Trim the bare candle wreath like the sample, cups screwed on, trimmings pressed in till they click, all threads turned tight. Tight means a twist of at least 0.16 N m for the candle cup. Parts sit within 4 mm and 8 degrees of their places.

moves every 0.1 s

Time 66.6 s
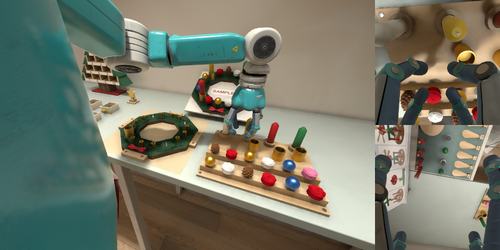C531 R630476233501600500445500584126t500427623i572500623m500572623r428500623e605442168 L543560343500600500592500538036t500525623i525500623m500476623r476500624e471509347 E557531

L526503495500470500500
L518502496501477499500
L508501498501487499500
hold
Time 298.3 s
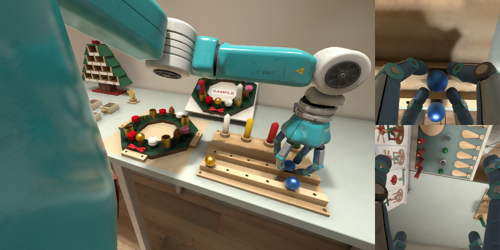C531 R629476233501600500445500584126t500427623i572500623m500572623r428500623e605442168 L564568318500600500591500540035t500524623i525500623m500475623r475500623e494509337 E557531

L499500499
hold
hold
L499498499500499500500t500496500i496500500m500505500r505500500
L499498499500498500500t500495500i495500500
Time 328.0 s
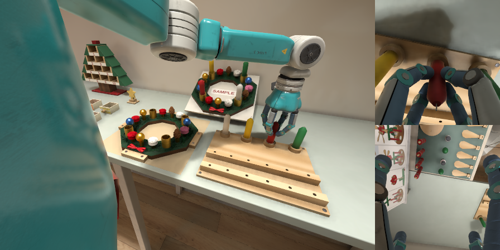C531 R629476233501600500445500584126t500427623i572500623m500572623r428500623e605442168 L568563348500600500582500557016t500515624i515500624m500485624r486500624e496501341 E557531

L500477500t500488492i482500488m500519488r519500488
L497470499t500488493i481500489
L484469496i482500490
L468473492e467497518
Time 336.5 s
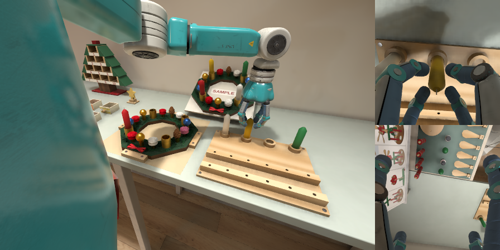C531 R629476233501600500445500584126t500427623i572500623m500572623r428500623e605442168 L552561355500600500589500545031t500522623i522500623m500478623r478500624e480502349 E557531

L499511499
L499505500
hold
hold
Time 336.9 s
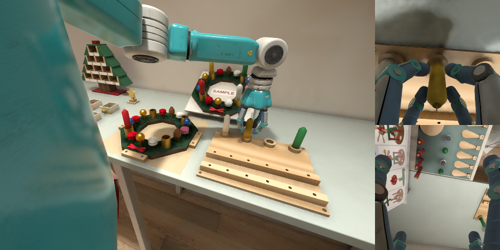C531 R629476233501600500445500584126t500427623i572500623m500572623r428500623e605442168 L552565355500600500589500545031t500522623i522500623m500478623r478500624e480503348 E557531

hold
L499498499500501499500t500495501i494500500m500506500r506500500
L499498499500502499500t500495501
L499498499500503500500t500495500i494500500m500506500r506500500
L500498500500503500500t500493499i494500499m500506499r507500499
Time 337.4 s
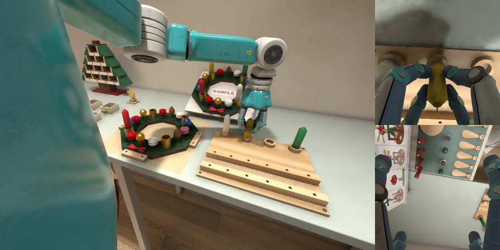C531 R629476233501600500445500584126t500427623i572500623m500572623r428500623e605442168 L552565355500600500590500543021t500517624i517500624m500483624r483500624e480503348 E557531

L500498500500503500500t500494499i494500499m500506499r507500499
L499498499500503500500t500499499i498500499m500502499r503500499
L499493499t500495497i492500496m500508496r508500496
L499487500t500490495i485500492m500515492r515500492
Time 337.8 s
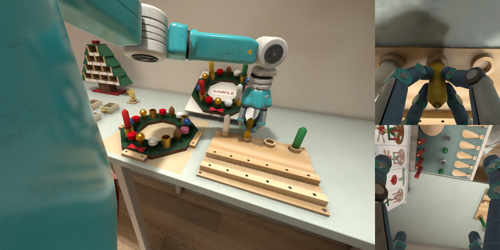C531 R629476233501600500445500584126t500427623i572500623m500572623r428500623e605442168 L552564355500600500592500539017t500515623i515500623m500485623r485500624e480502348 E557531

L500478500t500487493i481500489m500519489r519500489
L499471500i482500490m500518490
L495463501
L487459505
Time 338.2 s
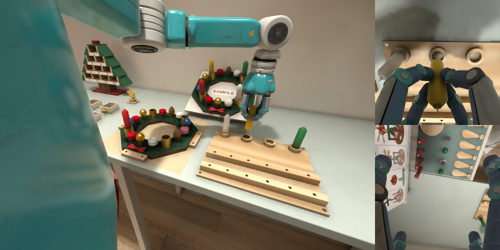C531 R630476233500600500445500584126t500427623i572500623m500572623r428500623e605442168 L551552355500600500592500539014t500514623i514500623m500486623r486500623e478497351 E557531

L472462512500499500500
L457470518
L448478521
L446485522500499500500e449488506
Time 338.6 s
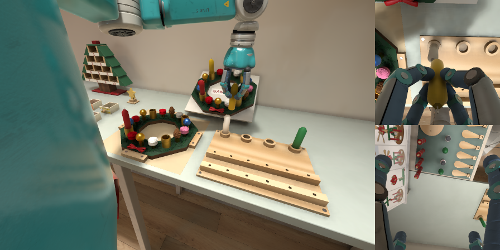C531 R629476233500600500445500584126t500427623i572500623m500572623r428500623e605442168 L535539363501600500592499540014t500514623i514500623m500486623r486500623e462489356 E557531

L446490523
L445493524
L445496524499499500500
L445498523
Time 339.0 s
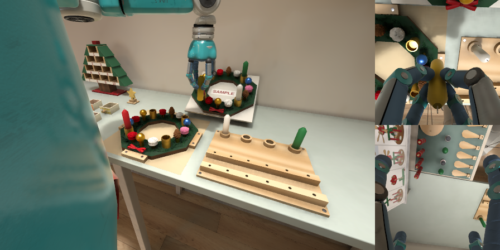C531 R629476233500600500445500584126t500427623i572500623m500572623r428500623e605443168 L511537374501600500591499542014t500514623i514500623m500486623r486500623e440482356 E557531

L444500523500499501500
L445501523
L446504524500499500500
L449506523
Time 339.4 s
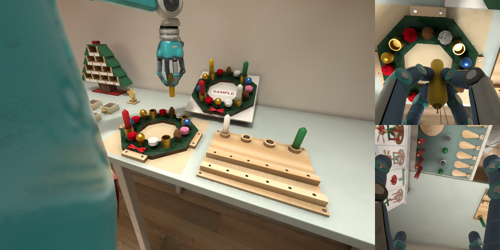C531 R629476233500600500445500584126t500427623i572500623m500572623r428500623e605443168 L487538384500600500590500543014t500514623i514500623m500486623r486500623e424471352 E557531

L455508519
L464508515501499500500
L474507511
L482505507
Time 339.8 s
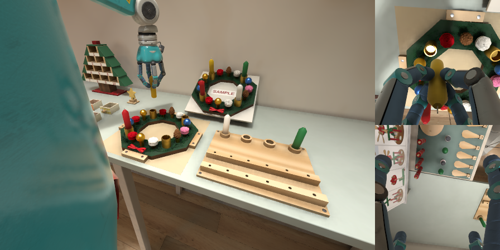C531 R629476233501600500445500584126t500427623i572500623m500572623r428500623e605443168 L472542391500600500590499544014t500514623i514500623m500486623r486500623e418464349 E557531

L490503503
hold
hold
hold
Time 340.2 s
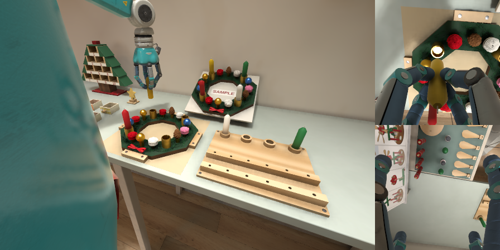C531 R629476233501600500445500584126t500427623i572500623m500572623r428500623e605443168 L469543393500600500590499544014t500514623i514500623m500486623r486500623e417463348 E557531

L500506500
L500514500
L500521500
L500523499
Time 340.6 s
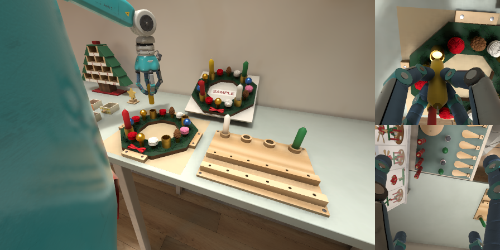C531 R629476233501600500445500584126t500427623i572500623m500572623r428500623e605443168 L469550393500600500590499544014t500514623i514500623m500486623r486500623e418468349 E557531

L500521499
L500517500
L500511500
L499505500
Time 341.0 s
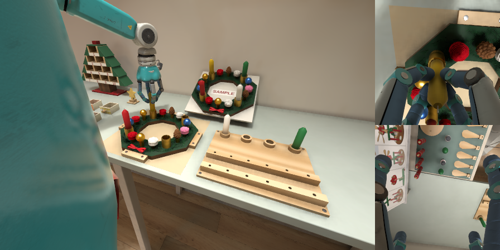C531 R629476233501600500445500584126t500427623i572500623m500572623r428500623e605443168 L469557393500600500590500544014t500514623i514500623m500486623r486500623e419474350 E557531

L499501499
hold
hold
hold
L500500500
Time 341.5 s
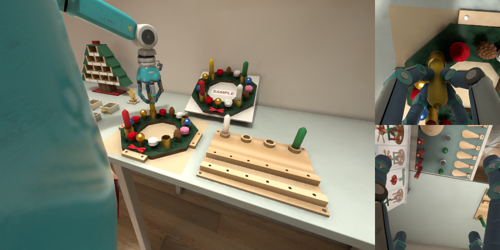C531 R629476233501600500445500584126t500427623i572500623m500572623r428500623e605443168 L469558393500600500590499544014t500514623i514500623m500486623r486500623e419474350 E557531

L499502500
L499504500
L500504499
L500502499
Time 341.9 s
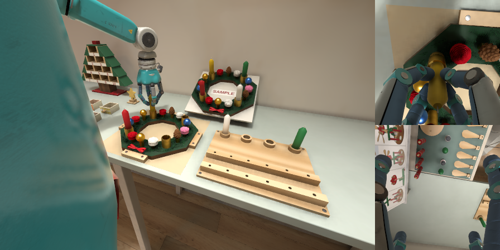C531 R629476233501600500445500584126t500427623i572500623m500572623r428500623e605443168 L469560393500600500590500544014t500514623i514500623m500486623r486500623e419476350 E557531

L499501500
hold
hold
Lt500490494i485500492m501515492r516500491
L500498500t500496498i494500497m500506497r507500497
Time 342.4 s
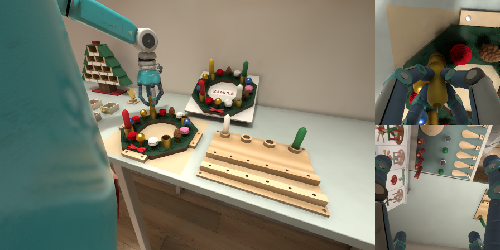C531 R629476233501600500445500584126t500427623i572500623m500572623r428500623e605443168 L469560393500600500590499544015t500514623i514500623m500486623r486500623e419476350 E557531

L500497499t500501500i501500500m500499500r499500500
L500496499t500502500i502500500m500498500r498500500
L499492500t500503500i503500500m500497500r497500500
L499486500t500504500i504500500m500496500r497500500
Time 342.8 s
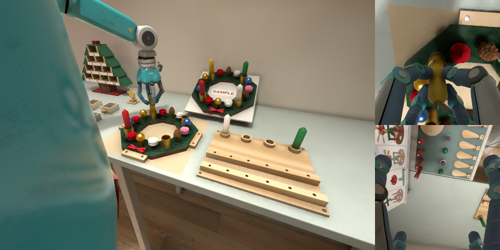C531 R629476233501600500445500584126t500427623i572500623m500572623r428500623e605443168 L469558393500600501590499544021t500517623i517500623m500483623r483500623e419475350 E557531

L501478499500503500500t500505500i505500500m500495500r494500500
L504472497499506500500t500504500
L515470493500509500500t500503500i503500500
L529470487500512500500
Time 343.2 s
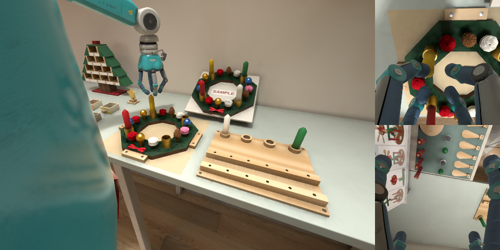C531 R628477233501600500445500583126t500427623i572500623m500572623r428500623e604443167 L472547390500600501594500534030t500522623i521500623m500479623r478500623e417469348 E557531

L541476481500513500500m500499500
L549482477499513500500
L553487475499514500500
L555491475500514500500
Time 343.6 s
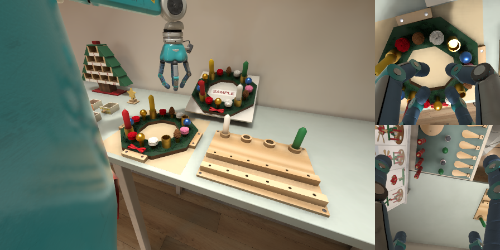C531 R629476233501600500445500584126t500427623i572500623m500572623r428500623e605443168 L496539380500600500599500513031t500522623i522500623m500478623r478500623e427475353 E557531

L554495475500513500500
L554497475500513500500
L554500475500513500500
L552502476500513500500
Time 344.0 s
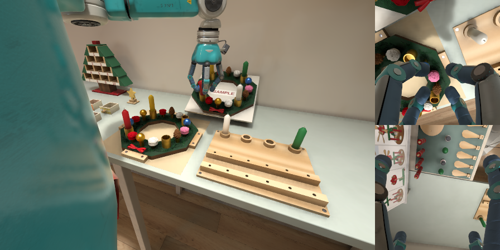C531 R629476233501600500445500584126t500427623i572500623m500572623r428500623e605443168 L520539369500600500600500493031t500522623i522500623m500478623r478500623e445485357 E557531

L544503479500513499500
L536503483500513499500
L525503487500511500500
L517503491500509500500
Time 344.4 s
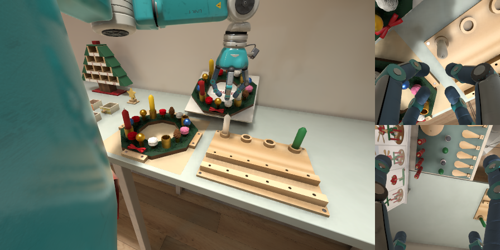C531 R630476233501600500445500584126t500427623i572500623m500572623r428500623e605443168 L534541362500600500597500476031t500522623i522500623m500478623r478500623e461490356 E557531

L508502495
L502500498
hold
hold
L499510500
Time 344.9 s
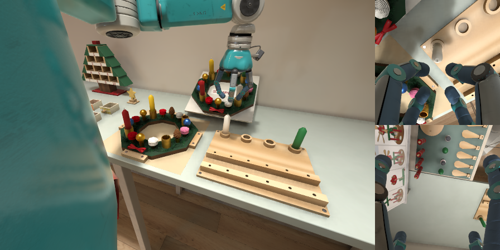C531 R630476233501600500445500584126t500427623i572500623m500572623r428500623e605443168 L536541362500600500596500473031t500522623i522500623m500478623r478500623e463491356 E557531

L499522500
L499533499
L499537500
L499535500
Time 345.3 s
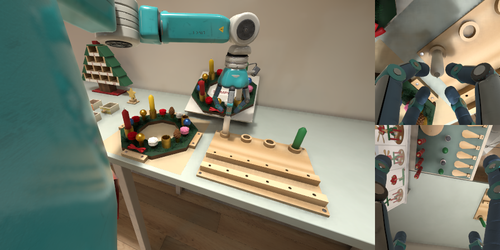C531 R629476233501600500445500584126t500427623i572500623m500572623r428500623e605443168 L536555362500600500596500473031t500522623i522500623m500478623r478500623e463497354 E557531

L499528499
L499519499
L499511499
L499505500
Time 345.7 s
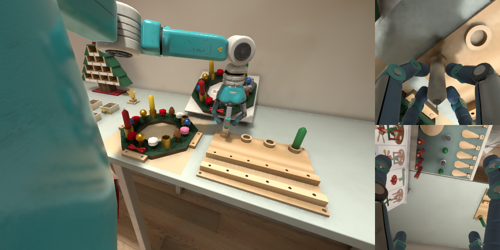C531 R629476233501600500445500584126t500427623i572500623m500572623r428500623e605443168 L536565362500600500596500473031t500522623i522500623m500478623r478500623e464501352 E557531

hold
hold
L499498499
Lt500496500i496500500m500504500r505500500
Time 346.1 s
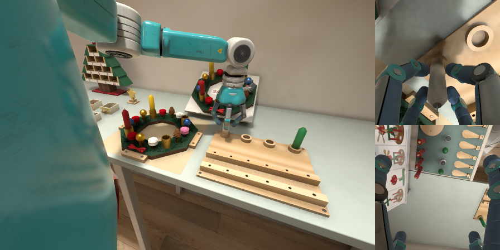C531 R629476233501600500445500584126t500427623i572500623m500572623r428500623e605443168 L536565362500600500596500473031t500522623i522500623m500478623r478500623e464501352 E557531

L499498500500499500500t500495500i495500500m500505500r506500500
L499498500500498500500t500495500m500505500r506500500
L500499499500498500500t500495500i495500500m500505500r506500500
L500499499500497500500t500495500i495500500m500505500r506500500
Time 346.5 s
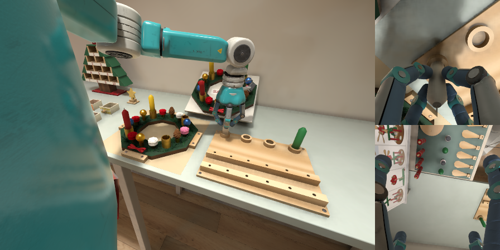C531 R629476233501600500445500584126t500427623i572500623m500572623r428500623e605443168 L536565362500600500597500476019t500515623i516500623m500484623r485500624e464501352 E557531

L499499499500497500500t500495500i495500500m500505500r506500499
L499498500500497500500t500498499i497500499m500503499r504500498
L499493500t500494496i490500494m500510494r511500494
L499487499t500489494i483500490m500517490r517500490
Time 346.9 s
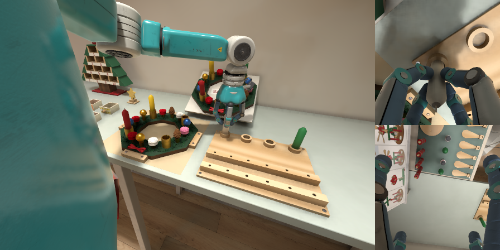C531 R630476233501600500445500584126t500427623i572500623m500572623r428500623e605443168 L536564362500600500598500479015t500514623i515500623m500485623r486500623e464501352 E557531

L499479499t500488493i482500489m500518489r519500489
L498472499m500517491
L490466497i483500491
L479465493
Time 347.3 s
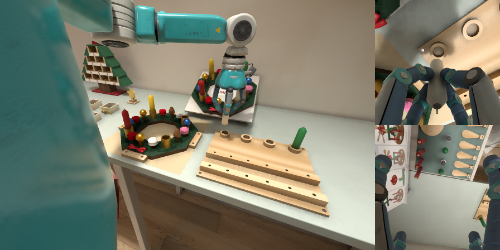C531 R630476233500600500445500584126t500427623i572500623m500572623r428500623e605443168 L533552361500600500598500479014t500513622i514500622m500486623r487500623e461496355 E557531

L465471488500501500500t500489494
L456479485
L452487484500501500500
L451491483499502500500
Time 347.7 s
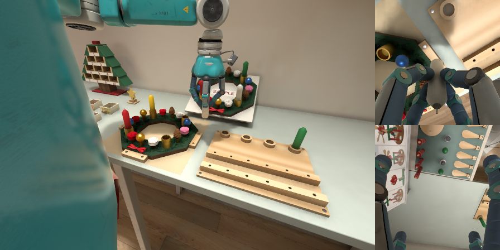C531 R628477233500600500445500583126t500427623i572500623m500572623r428500623e604443167 L512545354500600500598500478014t500513622i514500623m500486623r487500623e442488355 E557531

L451494483
L452496484500501500500
L457497485500501500500
L463499487
